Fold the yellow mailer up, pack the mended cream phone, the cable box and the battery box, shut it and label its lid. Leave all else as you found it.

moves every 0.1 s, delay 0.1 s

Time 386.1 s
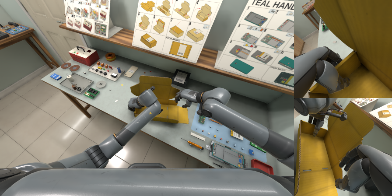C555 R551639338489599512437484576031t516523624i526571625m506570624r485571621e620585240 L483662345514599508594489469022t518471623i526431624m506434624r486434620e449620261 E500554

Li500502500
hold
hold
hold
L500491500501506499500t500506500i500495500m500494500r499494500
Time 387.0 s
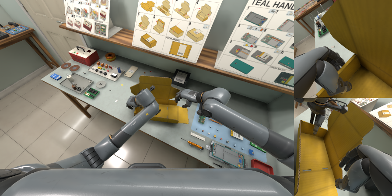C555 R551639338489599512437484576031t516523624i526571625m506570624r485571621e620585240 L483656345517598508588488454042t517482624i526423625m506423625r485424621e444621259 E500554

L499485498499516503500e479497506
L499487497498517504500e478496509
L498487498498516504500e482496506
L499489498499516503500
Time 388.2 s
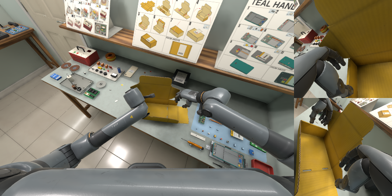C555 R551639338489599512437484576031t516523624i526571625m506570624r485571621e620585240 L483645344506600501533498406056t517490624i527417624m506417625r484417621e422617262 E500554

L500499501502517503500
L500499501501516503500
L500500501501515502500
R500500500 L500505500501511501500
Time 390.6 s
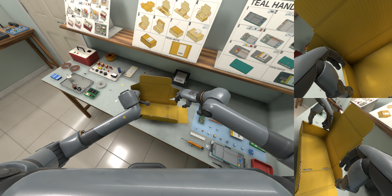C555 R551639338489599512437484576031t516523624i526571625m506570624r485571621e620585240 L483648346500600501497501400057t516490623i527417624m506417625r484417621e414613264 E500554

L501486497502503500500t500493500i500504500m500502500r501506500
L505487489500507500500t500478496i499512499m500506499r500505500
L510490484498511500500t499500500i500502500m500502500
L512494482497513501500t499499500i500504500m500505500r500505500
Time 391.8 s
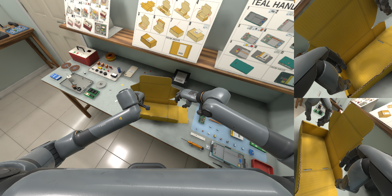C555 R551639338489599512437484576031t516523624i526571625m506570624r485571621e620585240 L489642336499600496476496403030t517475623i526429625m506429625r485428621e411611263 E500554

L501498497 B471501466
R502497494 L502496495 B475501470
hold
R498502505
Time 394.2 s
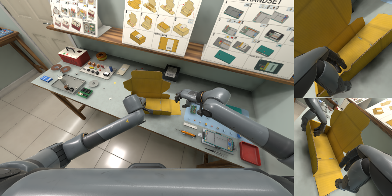C555 R551639338489599512437484576031t516523624i526571625m506570624r485571621e620585240 L491655336498600491480491402033t517478624i526428625m506428625r485428621e415614262 E500554

hold
Lt500496500i499506500m500506500r501506500
Lt500496500i499506500m500506500r501506500
Li499506500m500506500r501506500
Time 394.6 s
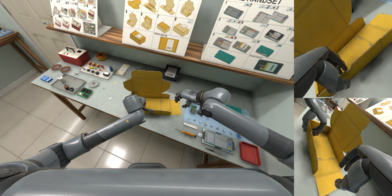C555 R551639338489599512437484576031t516523624i526571625m506570624r485571621e620585240 L491655336498600491480491402021t517473624i525435625m506435625r486435621e415614262 E500554

Lt500496500i499506500m500506500r501506500
Lt500496500i499506500m500506500r501506500
Lt500496500i499506500m500506500r501506500
Lt500496500i499507500m500506500r501506500
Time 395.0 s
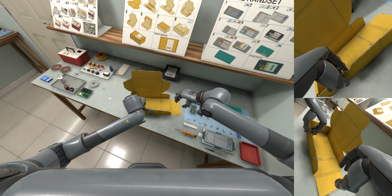C555 R551639338489599512437484576031t516523624i526571625m506570624r485571621e620585240 L491655336498600491480491402009t517468624i524442625m506442625r487443621e415614262 E500554

Lt499495500m500506499r500505499
Lt499495500i500503499
Lt500499500i500503499m500501500r500502500
Lt502486495i499511496m500504498r500505500
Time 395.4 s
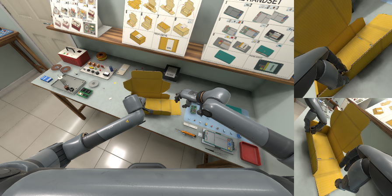C555 R551639338489599512437484576031t516523624i526571625m506570624r485571621e620585240 L491655336498600491480491402001t517465624i524446625m506448624r487448621e415614262 E500554

Lt504471487i498520492m500508496
Lt506462479i498526487m500511493
Lr500506497
Lt506463479i498526486m500511494
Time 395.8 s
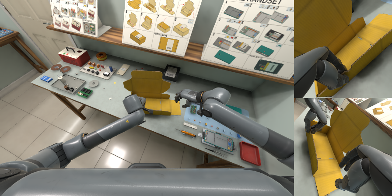C555 R551639338489599512437484576031t516523624i526571625m506570624r485571621e620585240 L491655336498600491481491402000t517462623i524448625m506450624r487452621e415614262 E500554

hold
Li498526487
hold
L500501500500500500500
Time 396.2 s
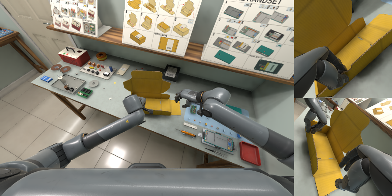C555 R551639338489599512437484576031t516523624i526571625m506570624r485571621e620585240 L491655336498600491481491402000t517462623i524448625m506450624r487452621e415614262 E500554

hold
L500500499
L501499496500499500500
L503498493500497500500
L505498489499496500500
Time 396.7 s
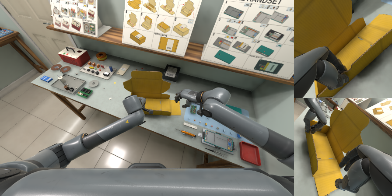C555 R551639338489599512437484576031t516523624i526571625m506570624r485571621e620585240 L491655336499600492481492402000t517462623i524448625m506450624r487452621e415614261 E500554

L506499486500496500500
L505500490500497501500
hold
hold
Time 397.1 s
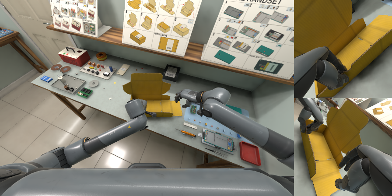C555 R551639338489599512437484576031t516523624i526571625m506570624r485571621e620585240 L493655331499600492487492401000t517462623i524448625m506450624r487452621e417616259 E500554

hold
hold
L500502500
L500505500
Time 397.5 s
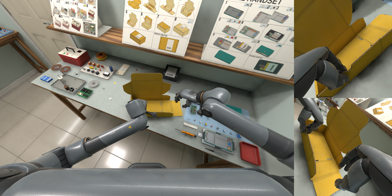C555 R551639338489599512437484576031t516523624i526571625m506570624r485571621e620585240 L493655331499600492487492401000t517462623i524448625m506450624r487452621e417616259 E500554

L500507500
L500509499
L500511499499500500500
L500513499
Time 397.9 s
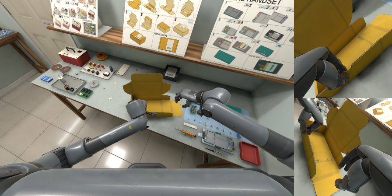C555 R551639338489599512437484576031t516523624i526571625m506570624r485571621e620585240 L494656332499600493487492401000t517463623i524449625m506451624r487453620e417616259 E500554

hold
hold
L500513499
L500514500
L500515501
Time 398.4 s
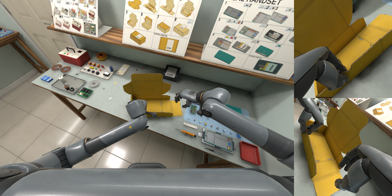C555 R551639338489599512437484576031t516523624i526571625m506570624r485571621e620585241 L494656332499600493487493401000t517463623i524450625m506451623r487453620e418616260 E500554

hold
hold
hold
Rt512506500i501510501m500504501
Rt538522494i503532498m500516503r499511502
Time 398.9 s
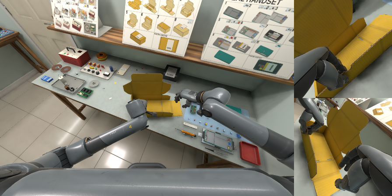C555 R551639338490599512437484576031t517523624i526571625m506570624r485571621e620585241 L494656333499600493487493401000t517464623i524450625m506452623r487454620e418616260 E500554

Rt551542480i506557484m500551499r497533500
Rt540557463i506555477m500565487r495552491
Rt507561456i504537478m500556480r494559476
Rm500534478
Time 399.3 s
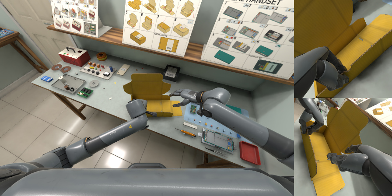C555 R551639338490599512437484576042t573570598i532630609m506628621r481613619e620585241 L494656333499600493487493401000t517464623i524450625m506452623r487454620e418616260 E500554

Rt489519486
Rt492505499i500499501m500500499r500504496
Rt494494508i499493507m500455521r502483512
Rt489487514i498480515m500405505r507430518
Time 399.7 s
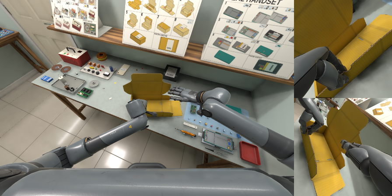C555 R551639338490599512437484576026t561600577i533638602m506646607r478641600e620585241 L494656333499600493487493401000t517464623i524450625m506452623r487454620e418616260 E500554

Rt481481515i497477516m500400460r509400484
Rt481484511m500437440r506418450
Rt485491504i499489506r502462447
Rt494494503
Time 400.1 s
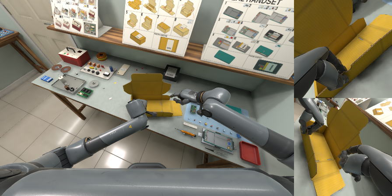C555 R551639338490599512437484576000t541582593i530615619m506540573r487538579e620585241 L494656333499600493487493401000t517464623i524450625m506452623r487454620e418616260 E500554

Rt497497501m500500495
R502502504500499500500t498498500r500501494
R512506519500493501500t498499500i500499500
R524510537501486502500 L500516499
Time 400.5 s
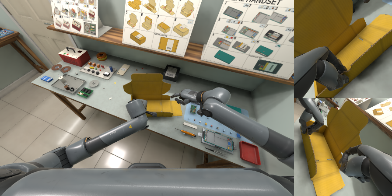C555 R552639339489599512435484574000t536578594i530611621m506540564r487537562e620585241 L494656333499600493487493401000t517463623i524450625m506451623r487454620e418616260 E500554

R530510547502483503500e498488539
R529509547502483503500e488505538
R517509543502482503500
R502512537502482503500
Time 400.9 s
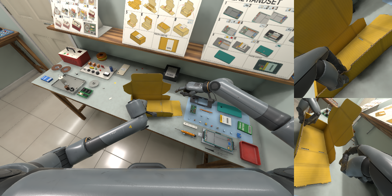C555 R563644358483598511419479555000t535578594i529610621m506540564r487538560e619581257 L494656333499600493487493401000t516464623i524450625m506452623r487454620e418616260 E500554

R485520528501485503500
R474528520501488503500
R477535508501493501500
R487539496
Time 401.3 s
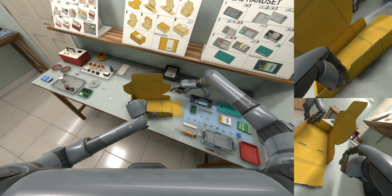C555 R555653368476597509411474536000t535578594i529610621m506540564r487538560e606590273 L494656333499600493487493401000t517464623i524450625m506452623r487454620e418616260 E500554

R497528482500502500500
R502511471500504500500
R499502468500508499500e526494464
R490501469500513500500e524491464
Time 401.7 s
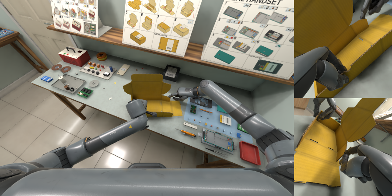C555 R554661358477597511412475540000t535578594i530610621m506540564r487538560e606594267 L494656333499600493487493401000t516464623i524450625m506452623r487454620e418616260 E500554

R483502473500516500500e518493468
R480502477500518500500e510499471
R475502482500518501500e497515471
R472501488500517501500e481533469
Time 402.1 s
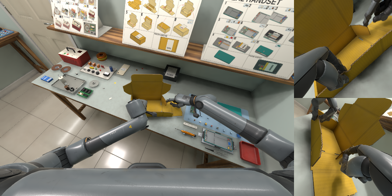C555 R546661346480597516425475561000t535578594i529610621m506540564r487538560e614592253 L494656333499600493487493401000t516464623i524450625m506452623r487454620e418616260 E500554

R470501498500514500500
R471502507500510500500
R476502515i500502499
R483503519
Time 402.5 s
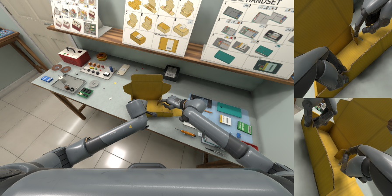C555 R534661346482597519437474573000t535578594i529609621m506540564r487538560e604606244 L494656333499600493487493401000t517464623i524450625m506452623r487454620e418616260 E500554

R491503514500500499500
R498502507i500503499
hold
hold
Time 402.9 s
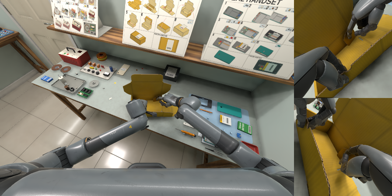C555 R531661350483597519437475573000t535578594i530610621m506540564r487538560e599609247 L494656333499600493487493401000t517464623i524450625m506452623r487454620e418616260 E500554

R503502502500498500500
R506501500500496500500
R510497497500492501500
R514491495499489501500
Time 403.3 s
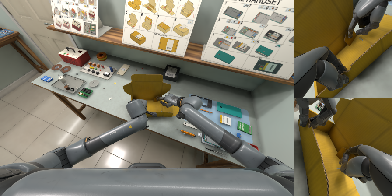C555 R532661349483597519434474570000t535578594i530611620m506540564r487538560e601607248 L494656333499600493487493401000t517464623i524450625m506452623r487454620e418616260 E500554

R514477495499492500500
R511467495
R506476497i500500501
Ri500499501
